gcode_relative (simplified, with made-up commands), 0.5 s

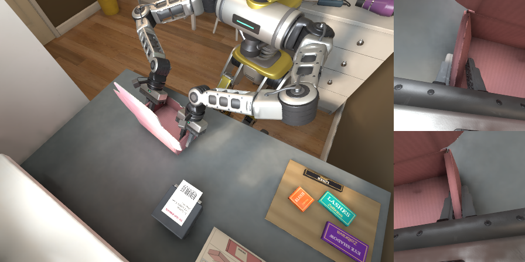R 525 -151 788, 60 3 -80, 5 -100 0, 9. L 508 66 785, 48 3 -88, 5 -100 0, 25. Base. Camera 695 361 1459, -32 -38 -87, -70 71 -5

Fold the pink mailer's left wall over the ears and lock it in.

T1 G91 G1 X0.0 Y0.0 Z0.0 A0.0 B0.0 C0.0 S0.0
T2 G91 G1 X0.1 Y0.3 Z0.4 A0.1 B-0.1 C0.0 S11.7
